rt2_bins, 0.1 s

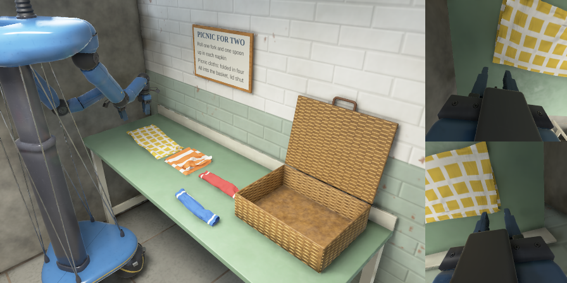R 624 -182 936, -3 2 -100, 65 76 0, 36. L 499 -87 937, 14 -11 -98, -60 -80 0, 36. Base. Camera -1187 -1202 1772, 84 26 -47, 28 -96 -3

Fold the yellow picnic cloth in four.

0 128 128 127 128 128 128 157 128 128 127 128 128 128 158 128 128 128
